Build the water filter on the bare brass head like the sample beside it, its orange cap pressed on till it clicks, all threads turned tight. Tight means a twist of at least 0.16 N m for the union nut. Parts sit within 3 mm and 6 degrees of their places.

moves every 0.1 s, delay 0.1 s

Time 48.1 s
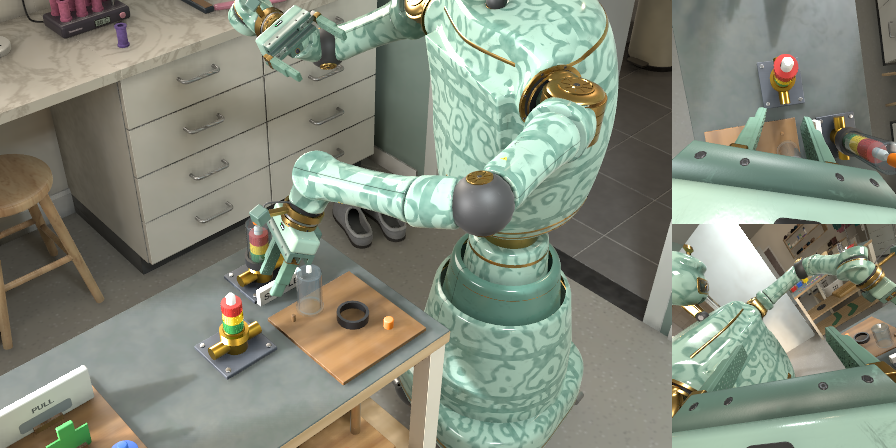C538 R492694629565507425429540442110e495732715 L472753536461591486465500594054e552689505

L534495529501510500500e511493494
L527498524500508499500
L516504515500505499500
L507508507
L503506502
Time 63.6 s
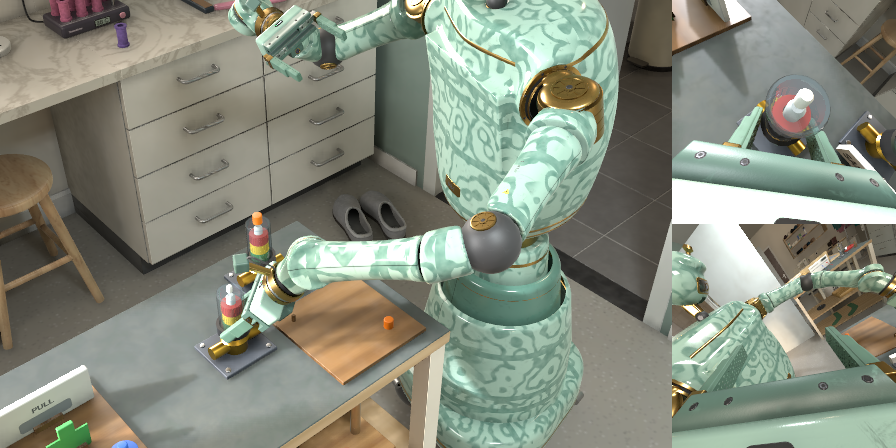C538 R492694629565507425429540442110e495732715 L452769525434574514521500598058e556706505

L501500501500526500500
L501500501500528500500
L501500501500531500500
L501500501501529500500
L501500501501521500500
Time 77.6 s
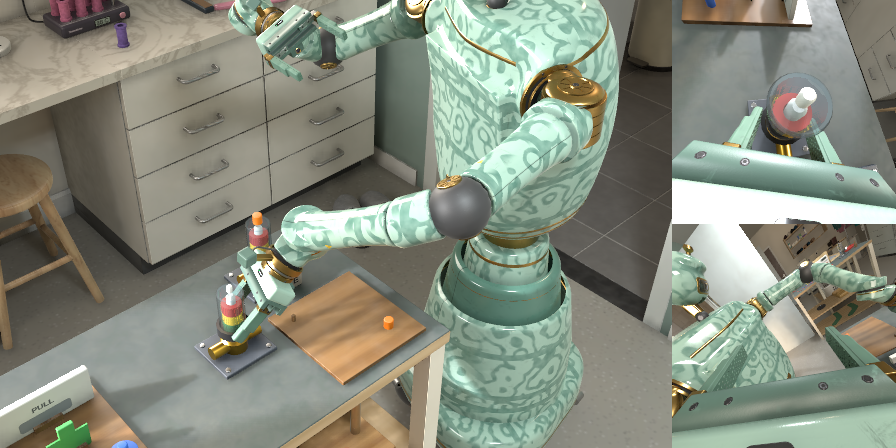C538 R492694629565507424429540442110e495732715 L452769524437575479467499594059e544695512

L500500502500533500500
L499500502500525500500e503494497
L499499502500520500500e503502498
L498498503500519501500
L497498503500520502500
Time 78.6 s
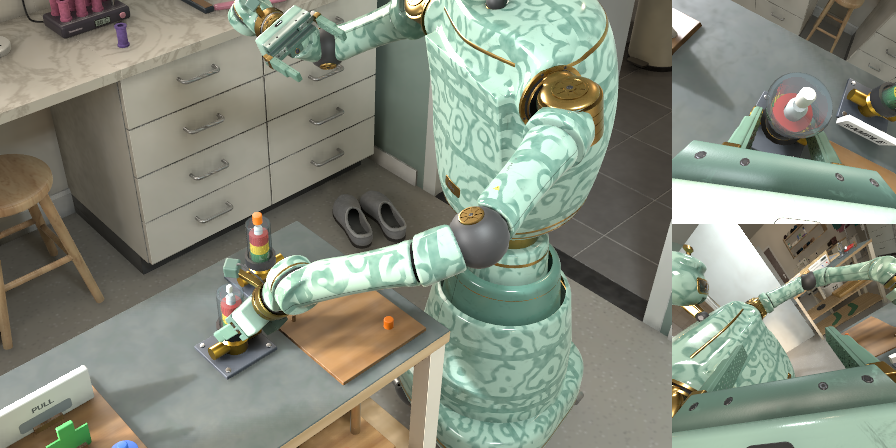C538 R492694629565507424429540442110e495732715 L453770525448575542562500578059e550707510

L498497503500523502500
L498497503500512502510
L497497502500500502500
L499500500500489501500
L500501498500477500500
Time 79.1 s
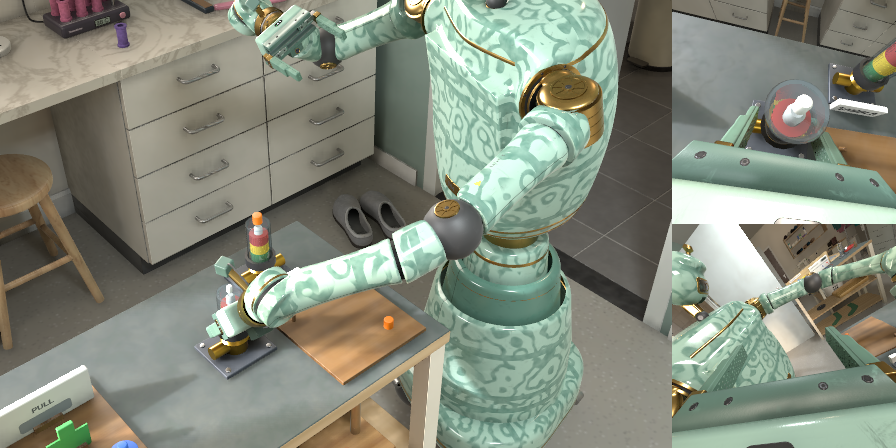C538 R492694629565507424429540442110e495732716 L452769527455574550575501566069e543709516

L500500498500470500500
L500498499500471500500
L500499500501474500500
L500500500501476500500e502484495
L500500499501476500500e500490498
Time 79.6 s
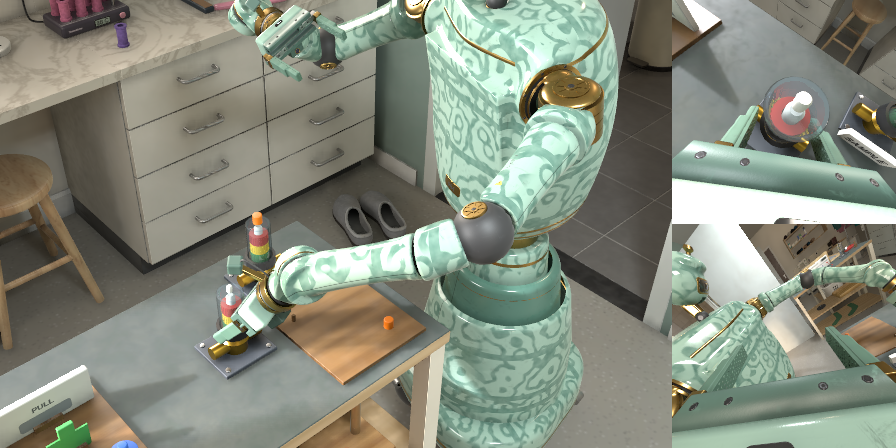C538 R492694629565507425429540442110e495732715 L452769526436574521531500595069e553701506

L500499499501476500500
L500499499500476500500
L500499499500471500500
L499499497500464500500e488506510
L500498496500462501500
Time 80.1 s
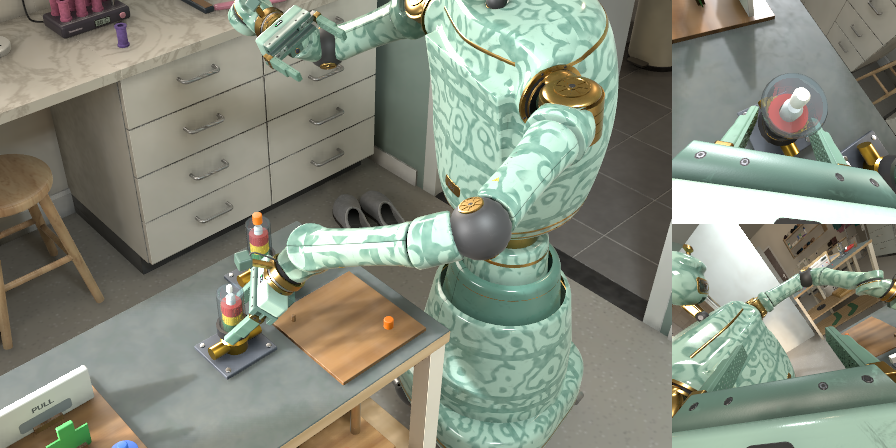C538 R492694629565507425429540442110e495732715 L452770525434574492487499599069e552701507

L500498498500462501500e474501522
L502500498500461499500e466491530
L502501498500461499500e461481538
L503501497500462499500e463482542
L503499497499462499500
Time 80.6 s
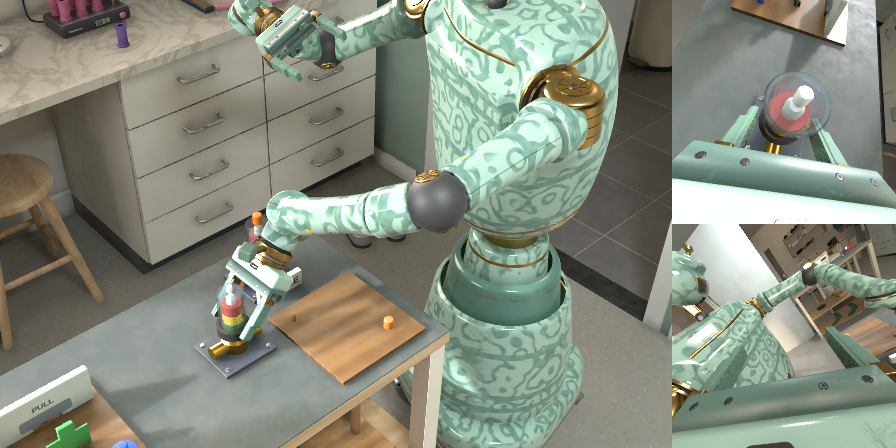C538 R492694629565507425429540442110e495732715 L452770524454574451425498566069e537698520

L502498498499463499500
L502499499500464499500
L503499501500472500500
L503499502500483500486
L502500500500495500500
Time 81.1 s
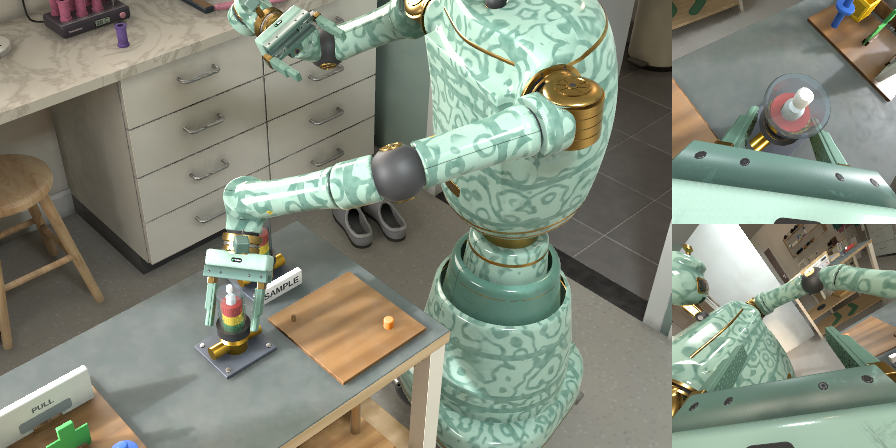C538 R492694629565507425429540442110e495732715 L453769524490574434401498513069e524701543

L500500500500507500500
L499500499500519500500
L498500499500529500500e515483462
L498500500500534500500
L498500500500537500500
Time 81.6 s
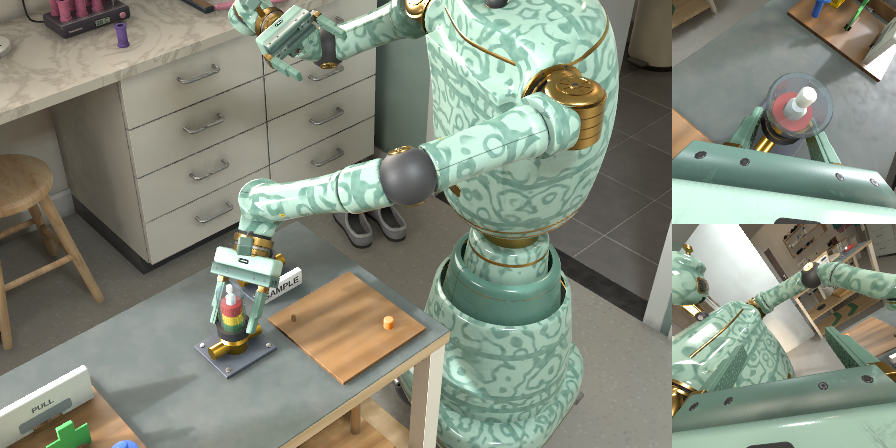C538 R492694629565507425429540442110e495732715 L453769524472574439409499540058e527697535

L498500501500537500500
L498500501500537500500
L498500501500538500500
L498500501500539500500
L499500502500537500500e522496479
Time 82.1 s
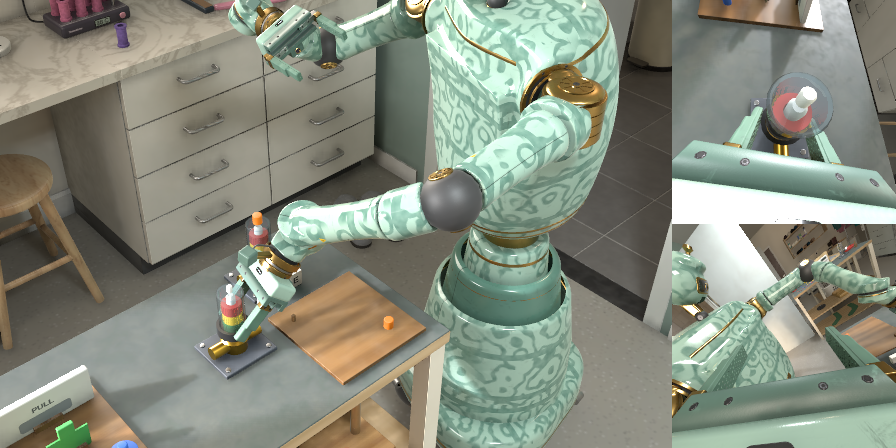C538 R492694629565507424429540442110e495732716 L452769524439574472457499590058e541694515

L500500502499537500500
L500500502499531500500
L500500502500523501500e503494498
L499499502500517501500e502501499
L498499502500516501500e504510497
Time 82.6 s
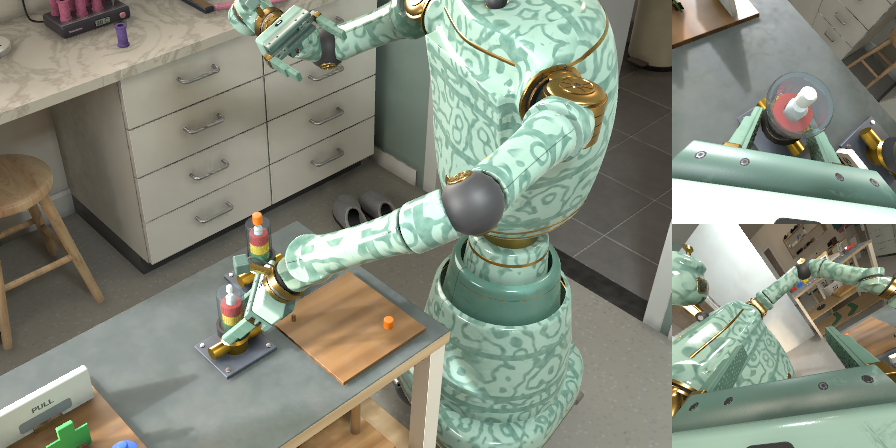C538 R492694629565507424429540442110e495732715 L452769525433574509512499599058e548691508

L498498503500518501500
L498498503500520501500
L498497503500521501500e507533500
L498497503500522502500
L498497503500525502500e492526513
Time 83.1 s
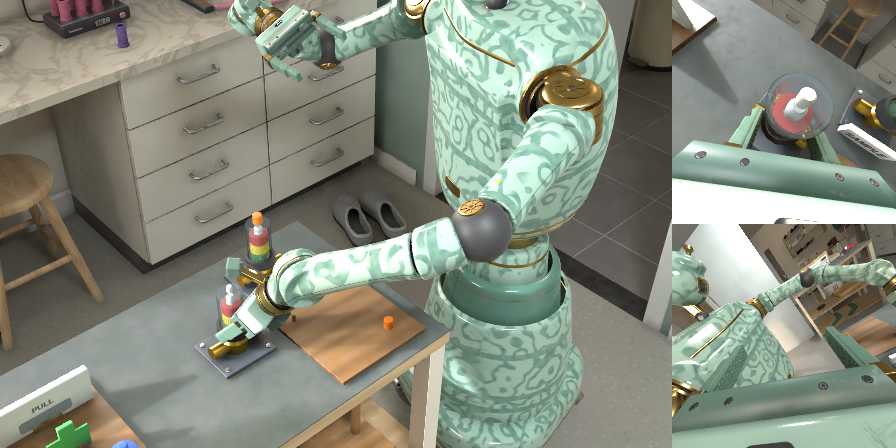C538 R492694629565507425429540442110e494732715 L452770525441575531546499589058e552702506

L498497503500530502500
L499497503500526502500
L498497503500516502511
L498497502500505501500
L499499500500493501500
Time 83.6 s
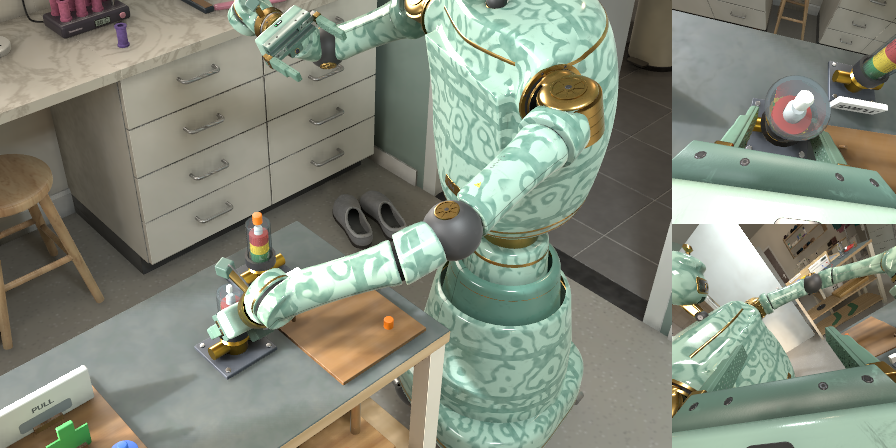C538 R492694629565507425429540442110e495732716 L452769526458574552578500563069e543709516

L500501498500481500500
L500500498500472500500
L500499499500470500500
L500498500501473501500
L499499499501475500500
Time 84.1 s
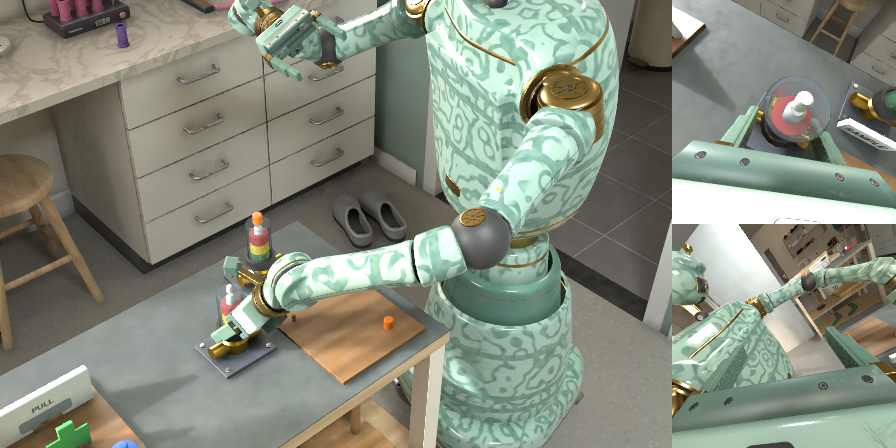C538 R492694629565507425429540442110e495732716 L452769526441574531546501589069e552707508

L500500498501476500500
L500500500501477500500e498491499
L500499500501476500500
L500499498500473500500
L500499497500468500500e490504508
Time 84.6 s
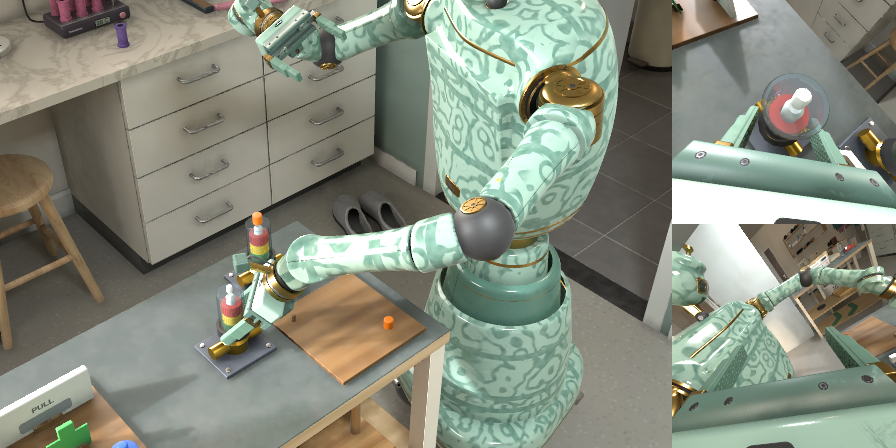C538 R492694629565507425429540442110e495732715 L452769525433574503504499600069e553701506

L500498497500463500500
L500498497500461501500
L501500498500461500500e469497526
L502501498500461499500e462484535
L502500497499461499500e459478543
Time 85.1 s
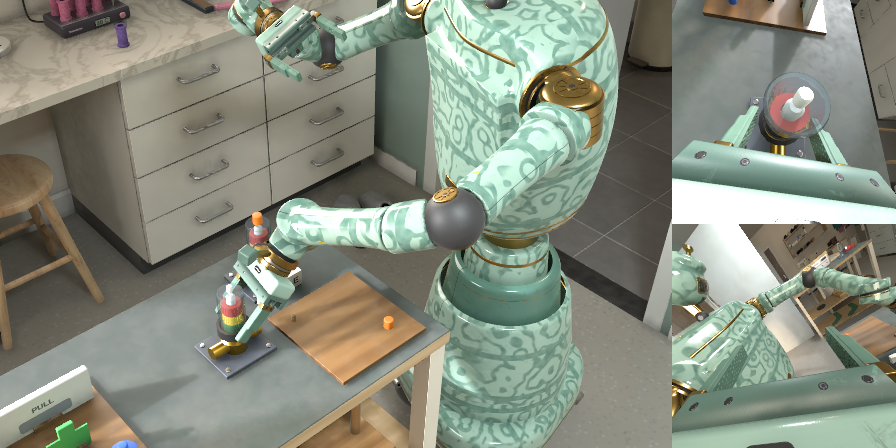C538 R492694629565507425429540442110e495732715 L452770524446574461440498580069e543702514

L503499497499461499500e464486546
L503499498500461500500
L502499499500464500500
L503499500500469499500
L503499501500479499500
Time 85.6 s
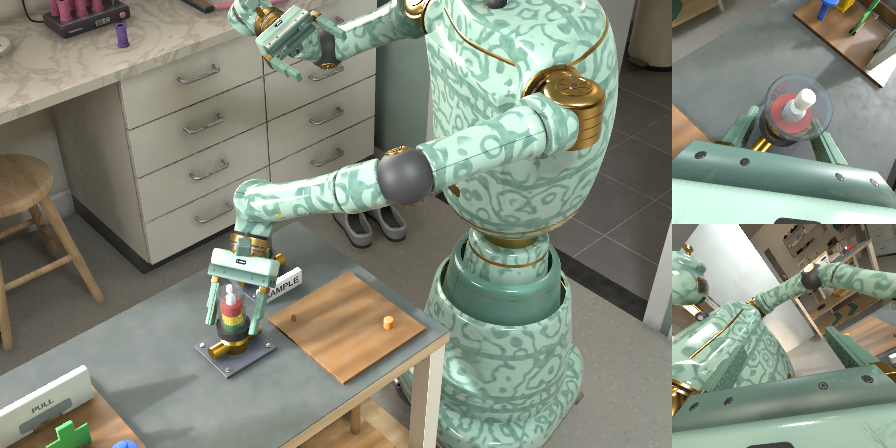C538 R492694629565507425429540442110e495732715 L453770524486574435402498518069e524700542

L502499501500488500500
L501500500500495500500
hold
hold
L501499500500505500486
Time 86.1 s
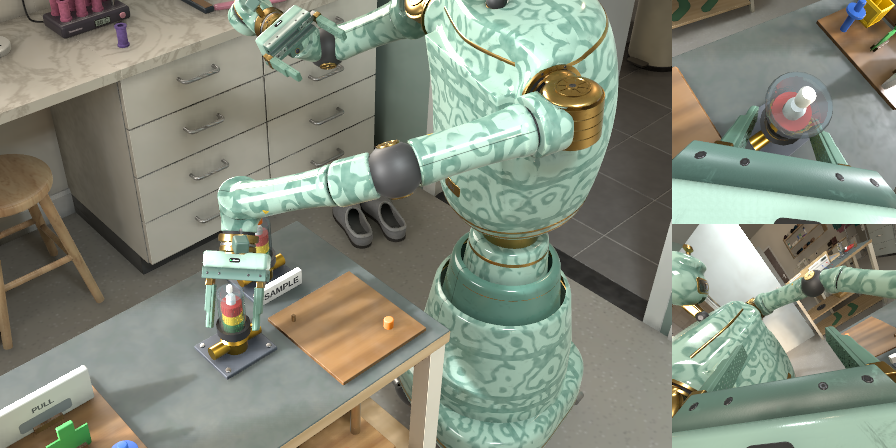C538 R492694629565507425429540442110e495732715 L454770524494575434400498507069e523702547

L501499499500511500500
L499500498500521500500
L498500499500530500500
L498500499500535500500
L498500500500537500500
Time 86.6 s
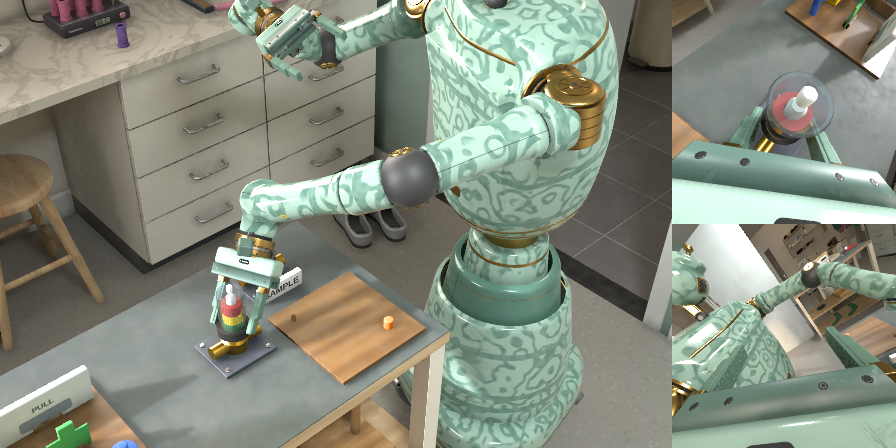C538 R492694629565507425429540442110e495732715 L453770524471575440410498543059e527698534

L498500500500538500500
L498500500499538500500
L498500501499538500500e528497470
L499500501500538500500
L499500501500538500500
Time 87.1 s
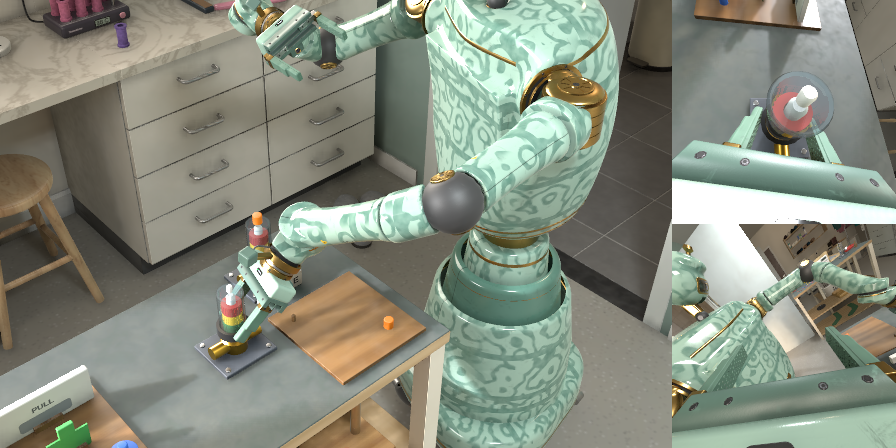C538 R492694629565507425429540442110e495732715 L452770524439574474460499591059e542695514

L500500502499536500500e513491488
L500500502499529500500
L499500502500521500500e503496498
L499499502500517501500
L498498502500517501500e505511497
